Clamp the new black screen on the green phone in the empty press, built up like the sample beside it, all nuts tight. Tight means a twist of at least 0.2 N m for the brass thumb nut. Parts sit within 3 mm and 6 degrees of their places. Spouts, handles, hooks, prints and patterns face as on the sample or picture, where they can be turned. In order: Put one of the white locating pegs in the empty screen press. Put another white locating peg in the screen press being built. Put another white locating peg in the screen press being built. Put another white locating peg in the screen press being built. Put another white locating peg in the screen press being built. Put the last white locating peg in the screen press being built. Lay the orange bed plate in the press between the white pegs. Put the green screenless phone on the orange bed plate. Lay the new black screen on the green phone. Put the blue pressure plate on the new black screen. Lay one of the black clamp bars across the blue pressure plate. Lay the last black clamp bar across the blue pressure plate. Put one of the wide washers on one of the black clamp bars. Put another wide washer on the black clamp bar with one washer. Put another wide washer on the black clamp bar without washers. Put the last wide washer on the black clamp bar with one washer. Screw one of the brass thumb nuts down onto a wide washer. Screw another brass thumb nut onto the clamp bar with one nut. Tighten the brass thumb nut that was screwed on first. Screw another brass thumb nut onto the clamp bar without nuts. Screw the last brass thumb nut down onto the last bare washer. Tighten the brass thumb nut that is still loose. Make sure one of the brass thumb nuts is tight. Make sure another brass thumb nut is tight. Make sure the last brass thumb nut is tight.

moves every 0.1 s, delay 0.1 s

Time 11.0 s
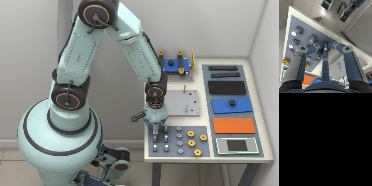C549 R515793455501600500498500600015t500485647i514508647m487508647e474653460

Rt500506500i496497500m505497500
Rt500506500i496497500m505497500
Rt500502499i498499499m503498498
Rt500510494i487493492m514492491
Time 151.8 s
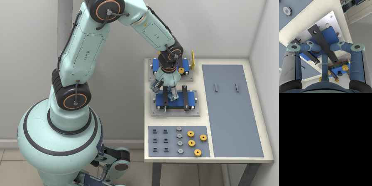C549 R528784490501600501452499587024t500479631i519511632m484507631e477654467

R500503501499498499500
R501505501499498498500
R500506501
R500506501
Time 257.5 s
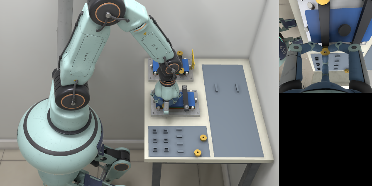C549 R527789477500600499582499442018t500482632i515508632m485508632e478655465

R499498499501532500500
R499498499500531500500
R499498499500527500500
R499498500500521500500
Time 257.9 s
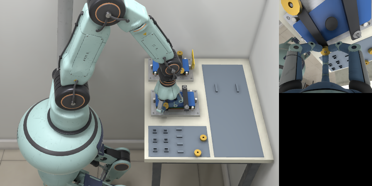C549 R527789477500600500551500414018t500482632i515508632m485509632e478655465

R499498500500519500500
R499498499500518500500
R499498499500518499500
R499498500500519499500
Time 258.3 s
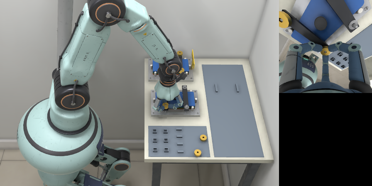C549 R527789477500600500520500402018t500482632i515508632m485509632e478655465

R499498500500519500500
R499498500500518500500i480493486m517487485
R499498500500518500500
R499498500500518500500
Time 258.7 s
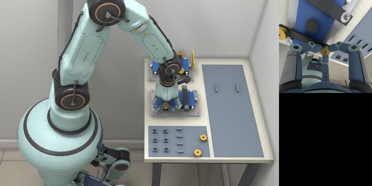C549 R527789477500600500492500400018t500483632i515508632m485509632e478655465

R499498500500518500500
R499498500500518500500
R499498500500519500500
R499498500500519500500
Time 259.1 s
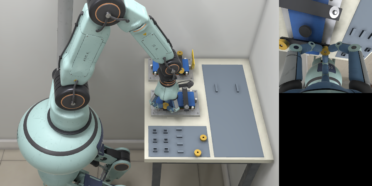C549 R527789477500600500465500406018t500483632i514508632m485508632e478655465

R499498500500518500500
R499498500500518500500
R499498500500518500500
R499498500500518500500
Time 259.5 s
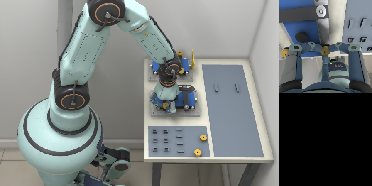C549 R527789477500600500440500420018t500482632i514508632m485508632e478655465

R499498500500519500500
R499498500500519500500
R499498501500518500500
R499498501500516500500
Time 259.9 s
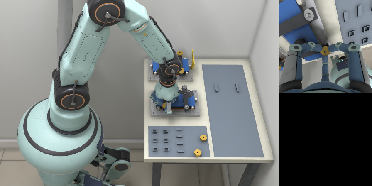C549 R527789477500600500422500437018t500482632i514508632m484508632e478655465

R499498500500510500500
hold
hold
R500498501500500500500
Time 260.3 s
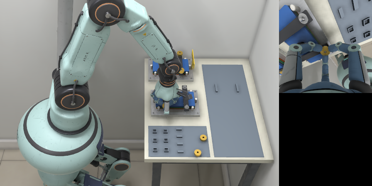C549 R527789477500600500413500450018t500482632i514508632m484508632e478654465

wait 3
Rt500512493i482493487
Rt500506497i490497495m509493494
Rt500499500i499500500m501500500
Rt500498500i502501500m498501500
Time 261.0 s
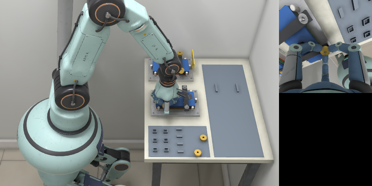C549 R527789477500600500413500451019t500482632i514508632m484508632e478654465

Rt500496499i503502499m497502499
Rt500496499i503502499m497501499
Rt500498499
Rt500499500i502501500m498501500
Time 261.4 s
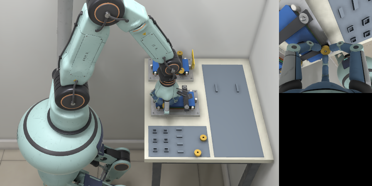C549 R527788477500600500413500450027t500478632i518510632m481510632e477654465

hold
Rt500500501i501501500
hold
hold
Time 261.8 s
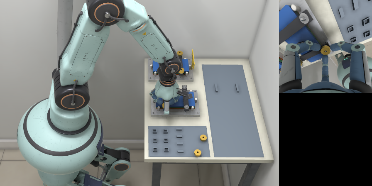C549 R527788477500600500413500450030t500477632i519511632m480511632e477654465

Rm501500500
R500500500500499500500
Rm501500501
R500500500500495500500
R500500500500475500500
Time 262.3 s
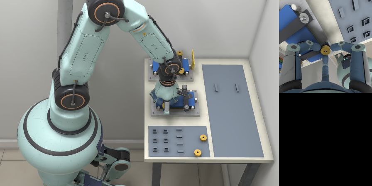C549 R527788477500600500414500449030t500477633i520512632m480511633e477654465

R500500500500455500500
R500500500500445500500
R500500500500444500500
R500500500500443500500
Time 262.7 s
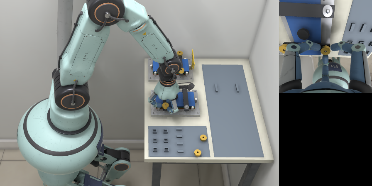C549 R526788477500600500464500407030t500477633i520512632m481511633e478654465

R500500500500443500500
R500500500500443500500
R500500500500443500500
R500500500500443500500
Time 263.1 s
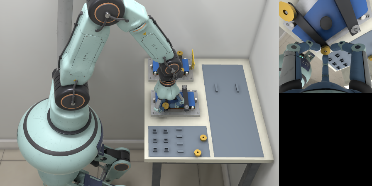C549 R526788477500600500547500412030t500477633i520512632m481511633e478654465

R500500500500443500500
R500500500500443500500
R500500500500444500500
R500500500500444500500
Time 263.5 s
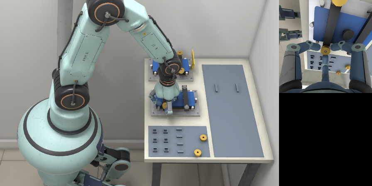C549 R526788477500600500598500478030t500477633i520512632m481511633e478654465

R500500500500443500500
R500500500500443500500
R500500500500448500500
R500500500500467500500
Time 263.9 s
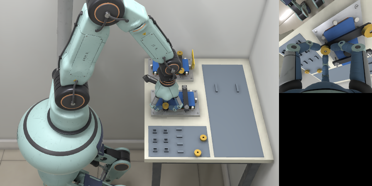C549 R526788477500600500581500558030t500477633i520512632m481511633e477654465

hold
R500500500499498500500
hold
R500500500500500500500
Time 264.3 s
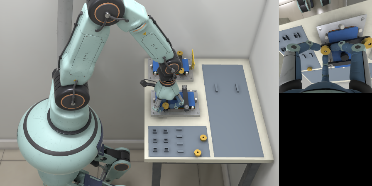C549 R526788477500600500568500573030t500477633i520512632m481511633e478654465

hold
hold
Rt500505500i496497500m505497500
R500500500500501500500
Rt500505500i496497500m505497500
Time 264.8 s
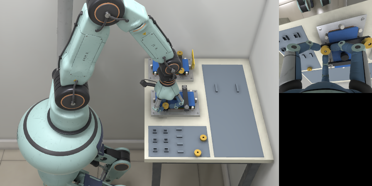C549 R526788477500600500568500573028t500478633i519511632m482510633e478654465

R499500500500501500500t500499500i496498500m500500499
R499501500500502500500t500502498i496498497m505497496
R500501500500504500500t500508495i489494492m513493491
R500500500500514500500t500513492i484491487m519489486
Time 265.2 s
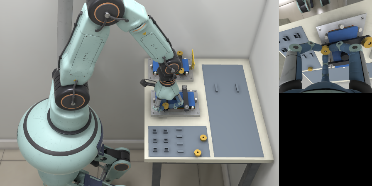C549 R526788477500600500570500572022t500481633i516509633m483510633e477654465

R499500500500525500500t500511493
R499500500500530500500t500509494i487493491m514491490
R499499500500531500500t500510493i485492489m516490488
R500499500500532500500t500512492i483491487m518489486
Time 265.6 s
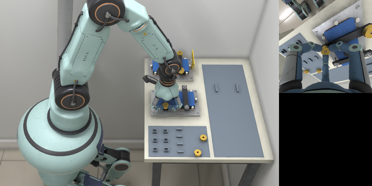C549 R526789477500600500586500551020t500482632i516509632m485509632e478654465

R500499500500532500500t500513491i481490485m519488484
R500499500500531499500
R500499501500531499500t500512492i482492487m516488487
R500499501500531500500t500509494i486494490m512490490
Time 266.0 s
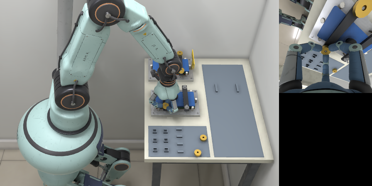C549 R526789477500600500600500501020t500482632i516508632m486510632e478654465

R500499501500532500500t500510494i484493489m514489489
R500500501500532499500t500512492i482492487m516488487
R500500500500531499500t500513491i480491485m518487485
R500499500500531500500
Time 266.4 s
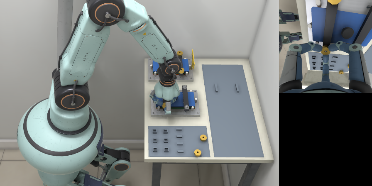C549 R526789477500600500592500460020t500482632i516508632m485509632e478654465

R500499500500531500500
R500499500500532500500
R500499501500531500500
R501500501500527500500
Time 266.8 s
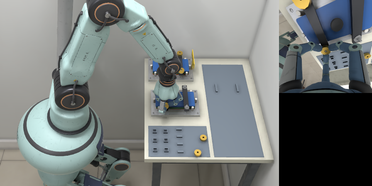C549 R526789477500600500560500420020t500482632i517507632m487510632e478654465

R500500500500521500500i478494484m515484485
R500500500500514500500
R500500500500509500500i476498484m514482485
R500500500500507500500
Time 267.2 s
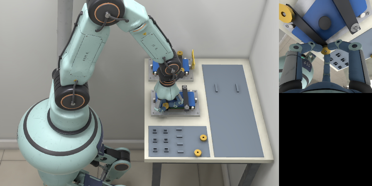C549 R526789477500600500532500405020t500482632i518504632m488512632e478654465

R500500500500507500500i476500484m513480484
R500500500500507500500
R500500500500507500500i475501484m513478484
R499500500500507500500
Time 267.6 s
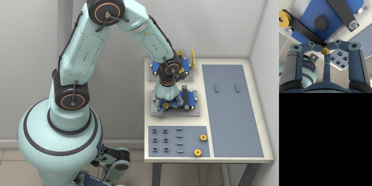C549 R526789477500600500522500403020t500482632i518502632m488513632e478654465

R500500500500499500500i475503484m512477484
hold
Ri474504484m511476483
hold
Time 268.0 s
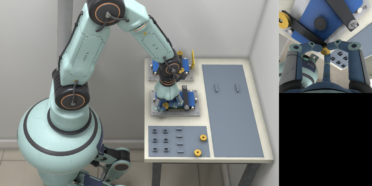C549 R527789477500600499522499402020t500482632i518502632m488513632e478654465

Ri474505484m511475483
hold
Ri474506484m511474483
hold
Rt500510493i478505488m510478487
Rt500504498i492500496m505494496
R499500500500501500500t500499500i501500500m499500500
R500500500500500500500t500497500i503502500m497501500
R500500500t500495500i504503500m495502500
Rt500493501i504506500m492501500
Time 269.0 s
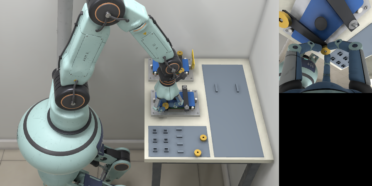C549 R526789477500600499523499403023t500481632i519503632m487514633e478654465

R500500500500498500500t500496500i502507500m494500500
R500498500500494500500t500499500i500506501m496498500
R500495500501488500500
R500492500501476500500
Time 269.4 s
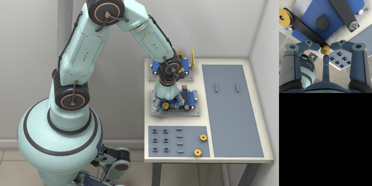C549 R526788477500600499529499404033t500475632i522511632m479513633e477654465

R500490500500464500500
R500491501500453500500i499501500
R500493503500446500500
R500495507500442500500
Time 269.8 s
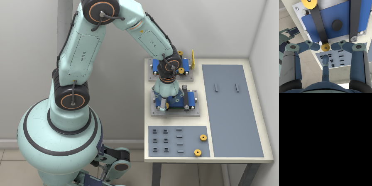C549 R526784477500600500577500436033t500476632i521512633m479513633e474653464

R500496511500441500500
R500497515500441500500
R500498519500441500500
R500499522500441500500
